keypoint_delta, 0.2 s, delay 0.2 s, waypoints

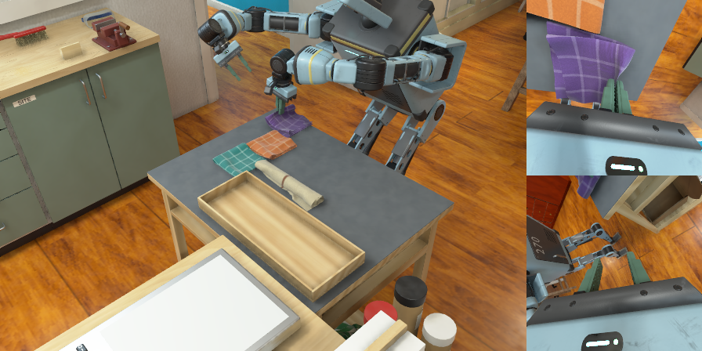R -132 936 1850, 57 77 -27, -81 49 -31, 45. L 5 994 1655, -8 99 10, -66 -13 74, 3. Base. Camera 1890, -4 62 79, 100 6 0

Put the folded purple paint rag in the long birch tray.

R484540504522451466534475483 L494510507482492520487498514 B501500500
